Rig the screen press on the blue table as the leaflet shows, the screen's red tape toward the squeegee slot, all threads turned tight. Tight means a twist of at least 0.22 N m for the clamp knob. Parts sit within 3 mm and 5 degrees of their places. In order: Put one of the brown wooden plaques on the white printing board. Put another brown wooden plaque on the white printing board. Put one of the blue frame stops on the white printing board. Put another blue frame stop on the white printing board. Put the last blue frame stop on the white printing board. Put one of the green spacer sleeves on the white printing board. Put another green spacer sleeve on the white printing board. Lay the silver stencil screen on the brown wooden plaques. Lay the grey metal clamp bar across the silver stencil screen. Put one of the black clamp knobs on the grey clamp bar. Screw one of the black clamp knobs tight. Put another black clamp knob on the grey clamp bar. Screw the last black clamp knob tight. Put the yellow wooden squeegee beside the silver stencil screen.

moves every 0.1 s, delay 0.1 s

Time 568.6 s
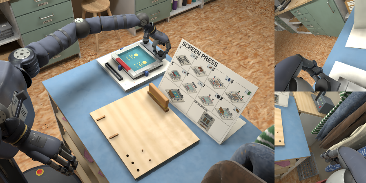C547 R440684354500600500599500484096t515488623i521606624m504606625r487607622l472604602e395668286 L534748557500600500401500487036t516479625i524428626m507428626r490460558l478460552e432695539

L501500499499463500500i500498499m500498499r500501504l501501505
L501500499500462500500t499500500r500500502
L500500500500464500500r500499504
L500499500500476500500l500500502
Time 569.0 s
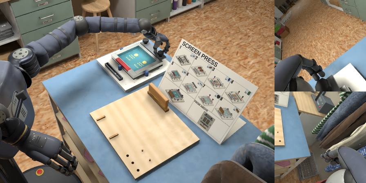C547 R440685354500600500599500484096t515488623i521606624m504606625r487607622l472604602e395668286 L534748556500600500418500442041t516481625i524425625m507425625r490461562l479461557e433694538

Lr500499503
Lr500500502l500500502
hold
Lt500496500i500503500m500503500
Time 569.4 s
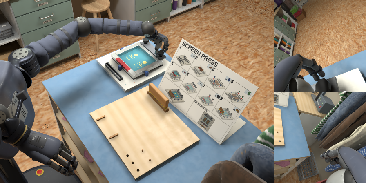C547 R440685354500600500599500484096t515488623i521606624m504606625r487607622l472604602e395668286 L534748557500600500432500426041t515481625i524425625m507425625r490460565l479461559e436693536

Lt500487500i500511500m500511500
Li500511500m500512500
Li500512500m500512500
Lt501488497i499503499m499504498r500500499l500500499
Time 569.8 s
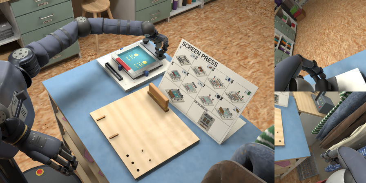C547 R440685354500600500599500484096t515488623i521606624m504606625r487607622l472604602e395668286 L534748556500600500432500426030t515476625i524432626m507431626r490460566l479461560e436693536

Lt503474491i498509497m499509495r500500497l500500497
L500501499500502500500t504463484i497514494m499514492l501500497
L500501500500517500500t504465485r500500497
Re500500500 L500500500500534500500t504463485i497519494m499518493r500500497l501499498e486500510
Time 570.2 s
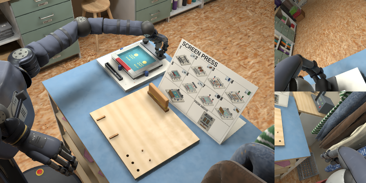C547 R440685354500600500599500484096t515488623i521606624m504606625r487607622l472604602e395668286 L534748556500600500425500434027t515474624i524432625m506431625r490460563l479461557e435694537

L500500501500540500500l501500498
L501500501500538500500t504464486r500500497l500500498
L500500500500536500500t504464485r500500497l500500498
L500500500500536499500
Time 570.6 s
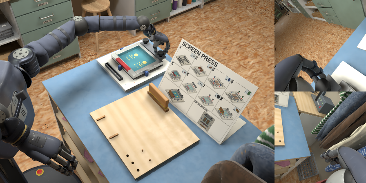C547 R440684354500600500599500484096t515488623i521606624m504606625r487607622l472604602e395668286 L534748556499600500402499478027t516474625i524432625m505432625r491460560l479460555e432695539

L501500500500536500500r500499497l500499498
L500500500500527500500
L500500499500513499500
Lt500463485r499499499l500499498
